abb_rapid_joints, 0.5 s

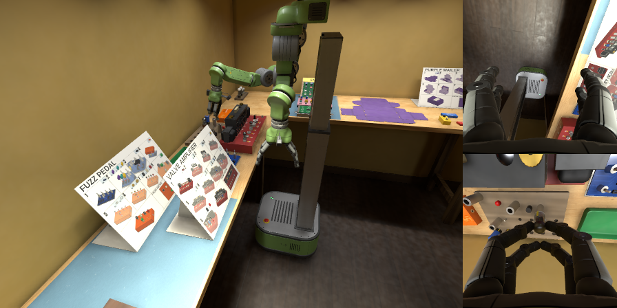R joints -46 9 59 43 117 134 80, 478 133 200, 21 -10 -97, -1 99 -10, 15, tips 18 -16 147, 18 16 146, -18 7 143, -18 -7 143. L joints 96 -29 89 54 118 151 -152, 44 574 204, 0 0 -100, 99 12 0, 126, tips 18 74 147, 18 -74 147, -18 -74 147, -18 74 147. Torso joints 839. Base. Camera -44 1382 722, 28 -81 -51, -95 -30 -4
T_ROB_R: MoveAbsJ [-45.8,9.0,59.1,42.9,116.6,134.5,80.5], vmax, fine, tool0;
T_ROB_R: g_MoveTo 15.2;
T_ROB_R: Set_thumb [18.5,-15.6,146.6];
T_ROB_R: Set_index [18.4,15.6,146.3];
T_ROB_R: Set_middle [-18.4,6.8,142.9];
T_ROB_R: Set_ring [-18.4,-6.5,142.7];
T_ROB_L: MoveAbsJ [95.7,-28.8,88.8,54.0,117.5,151.0,-151.5], vmax, fine, tool0;
T_ROB_L: g_MoveTo 126.1;
T_ROB_L: Set_thumb [18.4,74.0,146.6];
T_ROB_L: Set_index [18.4,-74.1,146.5];
T_ROB_L: Set_middle [-18.4,-74.1,146.5];
T_ROB_L: Set_ring [-18.4,74.1,146.5];
Set_torso [838.7];
Set_base [0.0,0.0,0.0];

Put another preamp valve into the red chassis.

T_ROB_R: MoveAbsJ [-54.2,-22.4,89.3,49.0,101.8,154.6,62.1], vmax, fine, tool0;
T_ROB_R: g_MoveTo 0.7;
T_ROB_R: Set_thumb [18.3,-7.1,142.7];
T_ROB_R: Set_index [18.4,2.5,141.3];
T_ROB_R: Set_middle [-18.4,3.7,141.8];
T_ROB_R: Set_ring [-18.4,-3.6,141.8];
T_ROB_L: MoveAbsJ [95.6,-28.8,88.8,54.1,117.6,150.9,-151.5], vmax, fine, tool0;
